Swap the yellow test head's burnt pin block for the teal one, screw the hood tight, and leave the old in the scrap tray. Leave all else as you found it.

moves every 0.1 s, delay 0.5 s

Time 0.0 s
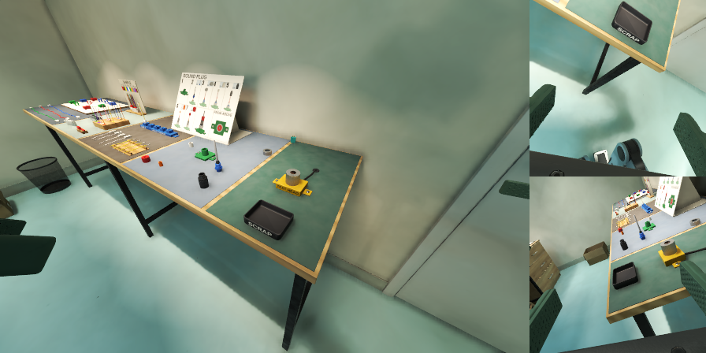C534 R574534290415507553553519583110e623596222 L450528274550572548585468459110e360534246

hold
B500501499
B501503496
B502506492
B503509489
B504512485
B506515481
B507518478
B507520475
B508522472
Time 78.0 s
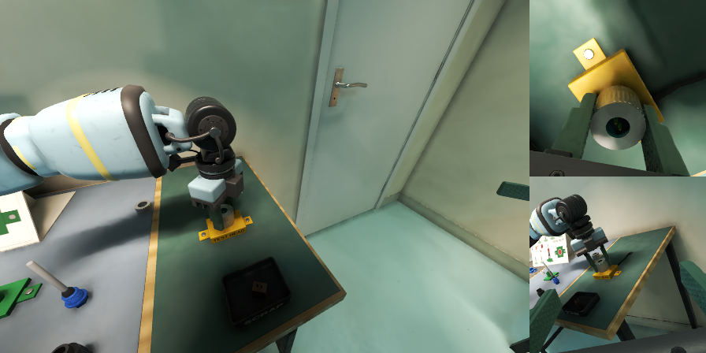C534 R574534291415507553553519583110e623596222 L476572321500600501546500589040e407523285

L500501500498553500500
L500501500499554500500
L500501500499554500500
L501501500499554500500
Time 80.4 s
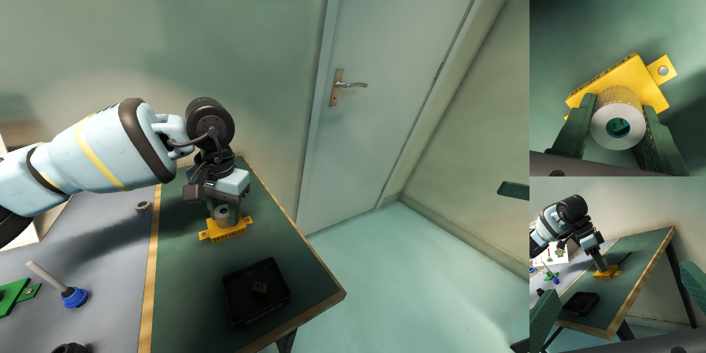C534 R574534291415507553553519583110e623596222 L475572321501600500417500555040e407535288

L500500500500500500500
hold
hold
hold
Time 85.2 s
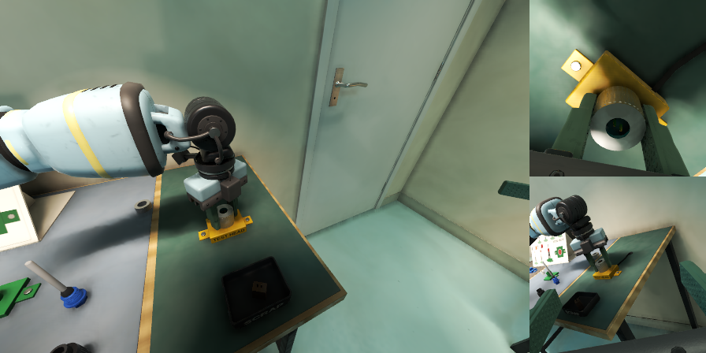C534 R574534291415507553553519583110e623596222 L476572321500600501583500556040e407521285

L500501499498554501500
L500501499499553501500
L501501499499553500500e501503501
L501501499499554500500
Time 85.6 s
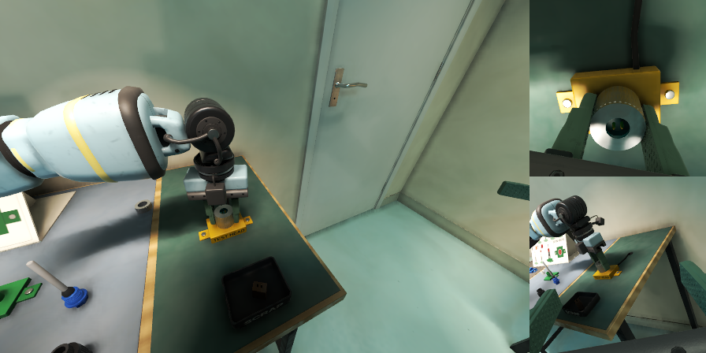C534 R574534291415507553553519583110e623596222 L475573321501600501599499489040e406524285

L501501499499554501500
L501501499499554501500
L501501499498554500500
L501501499498554500500
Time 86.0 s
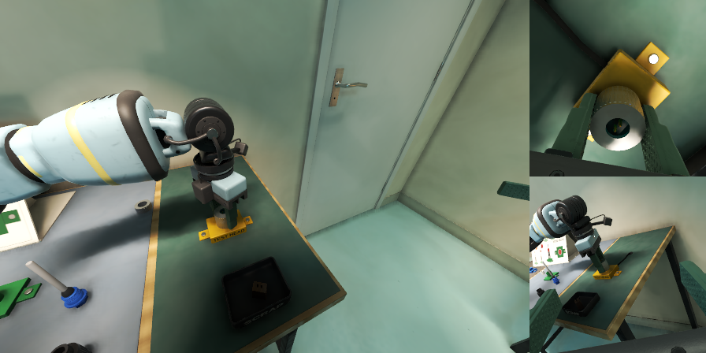C534 R574534291415507553553519583110e623596222 L475573321501600501553500415040e406526286

L501501499498553501500
L501501499498554501500e502503501
L501501499498554501500
L501501498498554501500
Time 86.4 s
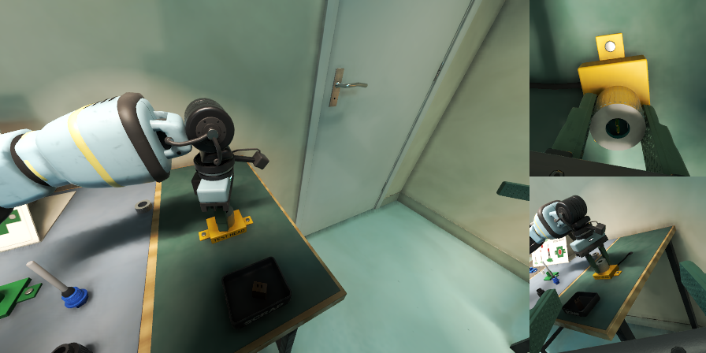C534 R574534291415507553553519583110e623596222 L475573321501600501485501401040e406529286

L501501498498553501500
L501501498498554501500e503501501
L501501498498554501500
L501501499499554501500
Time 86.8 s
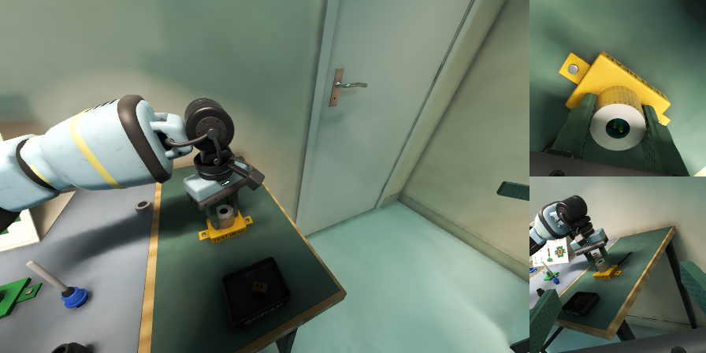C534 R574534291415507553553519583110e623596222 L475573321501600501418501443040e406531287

L501501499499554501500
L501501499499550501500
L501501499499531501500
L500501499499512501500
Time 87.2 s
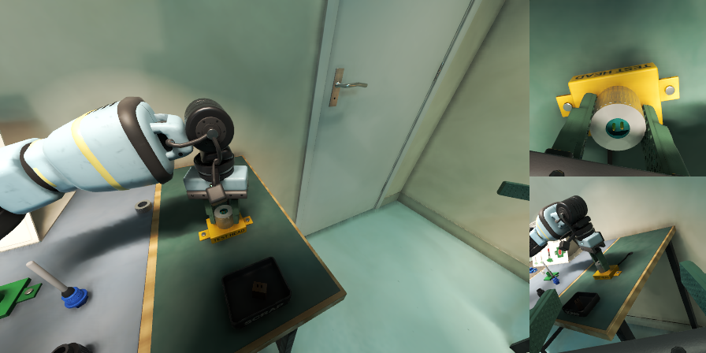C534 R574534291415507553553519583110e623597222 L475573321501600500402501519040e407532287

hold
hold
L501501499500498501512
L501501499500494501500
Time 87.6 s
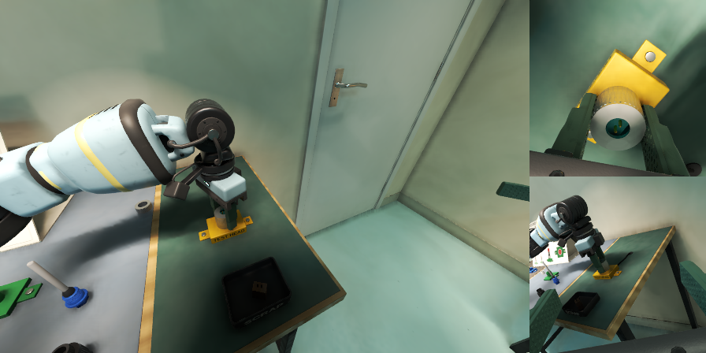C534 R574534291415507553553519583110e623597222 L475573321501600500436500577040e407534287

L500500499500476501500
L499500500500456500500e500496500
L500500500500448500500
L500499500500447500500
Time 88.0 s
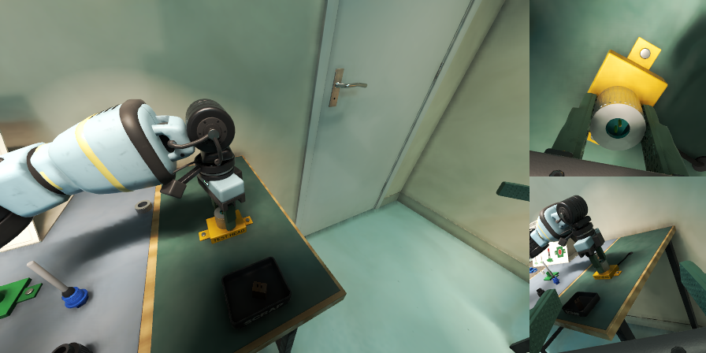C534 R574534291415507553553519583110e623597222 L475573321500600500436500577048e407534288

L500499500501447500500
L500500501501446500500e499495499
L500500500501446500500
L500500500500446500500
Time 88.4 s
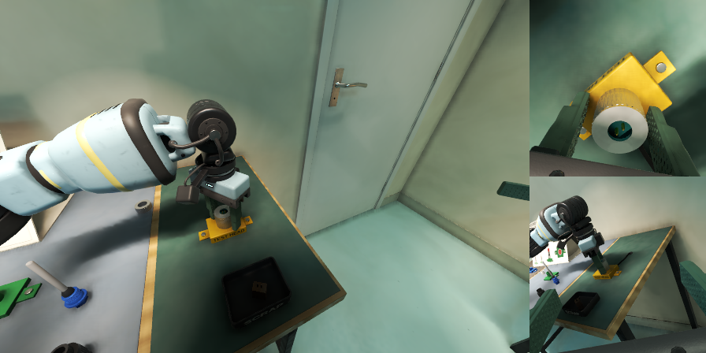C534 R574534291415507553553519583110e623596222 L475573320500600500405500532052e407532287

L500500500500447500500e500494499
L500500500501447501500
L500500500501446501500
L500501500501446500500
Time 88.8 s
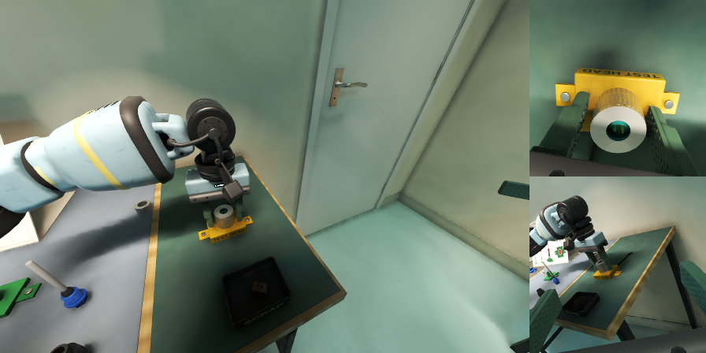C534 R574534291415507553553519583110e623596222 L476573320500600500417500445052e407531287

L500499501501446500500
L500499500501446500500e498494498
L500500500501446500500
L500500500500446500500
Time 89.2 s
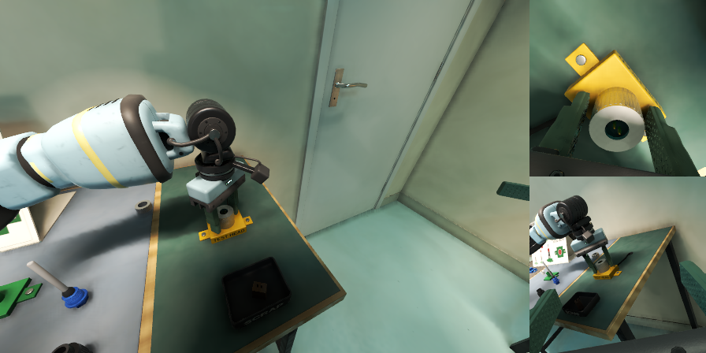C534 R574534291415507553553519583110e623597222 L476573321500600500482500402052e407529287

L500500500500446500500e499493498
L500500500501447500500
L500500500501446500500
L500500500501446500500
